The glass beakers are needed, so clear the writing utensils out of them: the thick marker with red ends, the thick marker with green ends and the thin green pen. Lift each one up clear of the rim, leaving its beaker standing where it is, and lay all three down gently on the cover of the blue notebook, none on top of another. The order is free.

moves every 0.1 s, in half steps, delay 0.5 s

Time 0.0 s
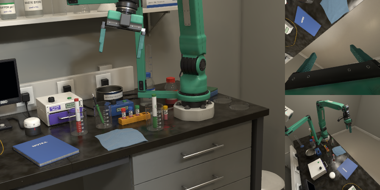C516 R479552558480595475597522508110

hold
R501500503502498501500
R503500505504494499496
R502502513509486499500
R504504520513476498491
R506510532520464498500
R512516542525454495494
R514526553530440491500
R517536563535428489493
R522546568535418482500
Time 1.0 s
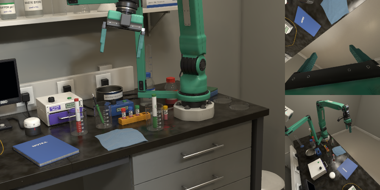C516 R479552559482596477597522513101

R524556573535414476493
R526566574533410471500
R528572575528410467493
R531578573523410461500
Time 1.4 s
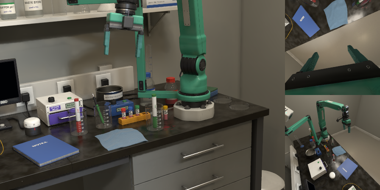C516 R481555566489599487590515541088

R531580571518410458493
R534582568514410452500
R534582568509412448494
R537578567504416444500
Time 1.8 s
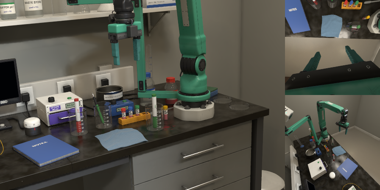C516 R485565577504600504561494579074

R538572565498420442495
R536564558493426443500
R534554551493436445497
R530546544490446453500
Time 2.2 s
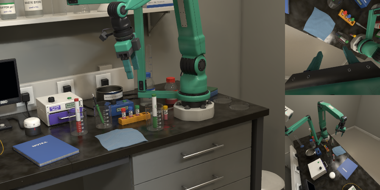C516 R491579590524594523505475597061

R524536535490458459500
R519528525491468470500
R513518517495478477500
R508512509
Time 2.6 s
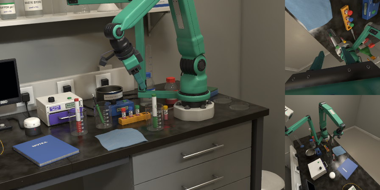C516 R496590600540585535458483589053

R504506506498494493500
hold
hold
hold
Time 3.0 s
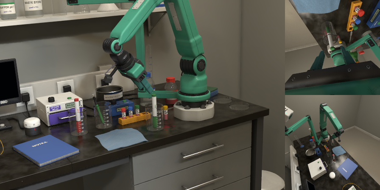C516 R500595605548578539440497580053

R500500500500500500489
R504504501
R509510503
R517520506500498500500
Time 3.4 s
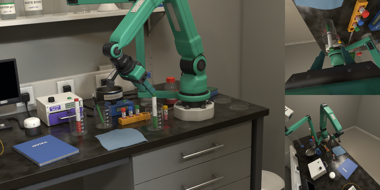C516 R500596606550577541437500577053

R522530509
R523538512500498500500
R521538513
R517532512
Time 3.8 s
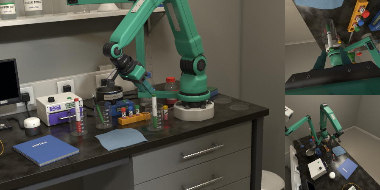C516 R501597606550577541437500577042

R512524508500500500493
hold
hold
hold
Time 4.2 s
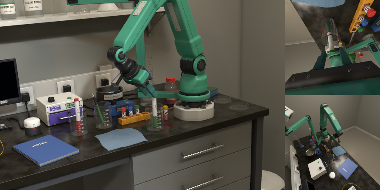C516 R504602607549576542436500576042

R500502500500500500465
hold
hold
hold
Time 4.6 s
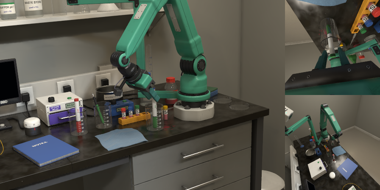C516 R506605608549576542435500576035

R500498500
R499490502
R499476502
R499454502
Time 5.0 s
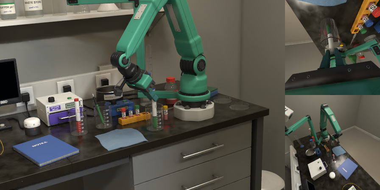C516 R506605608549576542436499576015

R500434500
R500416500
R500404500
R500404500
R500412500
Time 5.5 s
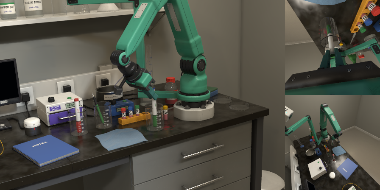C516 R506602609549577542436500576015

R500432500
R500454500
R500474500
hold
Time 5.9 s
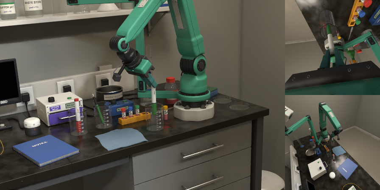C516 R506588609549577541436500576015

hold
hold
hold
R493500496497500503500
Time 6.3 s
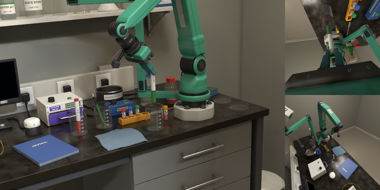C516 R506579608549577542436500576015

R487502489494500506500
R470502477487500515500
R454504466482502523500
R432506450472504533500
R415508438465504541500
R395512428458504549500
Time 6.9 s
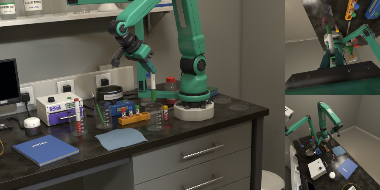C516 R505578608548577541436500576015

R383516419455504555500
R372526416453504560500
R368538414450504562500
R368552416452504562500
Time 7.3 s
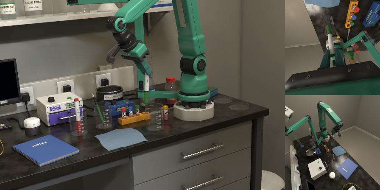C516 R497579602538587532436500577015

R369564419452504562500
R373574425455504559500
R380582431456504557500
R384586436458504556500
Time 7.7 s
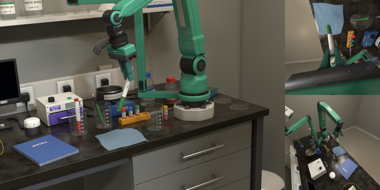C516 R476583588506600505438500579015

R389592440461504555500
R394594444462504551500
R402598451465504548500
R416600460470504541500
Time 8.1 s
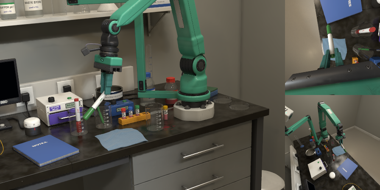C516 R458593577478596483440500580015

R435596468477502532500
R454588479484502524500
R473574487
R487560496496500507500
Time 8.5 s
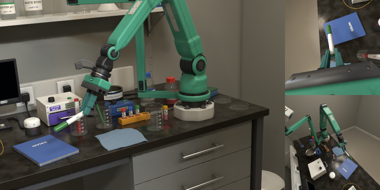C516 R440607567451580465442500581015

R494544498
R498528499499500502500
R500516500
hold
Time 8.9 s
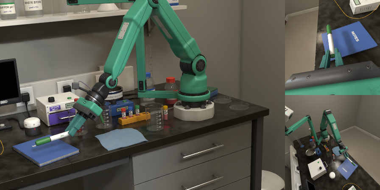C516 R429623562437564456443500582015

hold
hold
hold
R500500500500500500514
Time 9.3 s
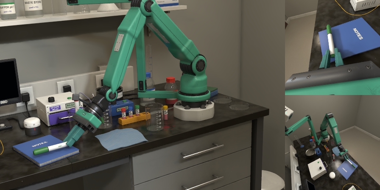C516 R428629562436563456443500582015

hold
hold
hold
R500496500
R500488500
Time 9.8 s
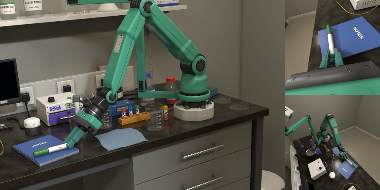C516 R428630562436563456443500582015

R501472503
R501446511500502500500
R501418523500504500504
R501392540497508501500
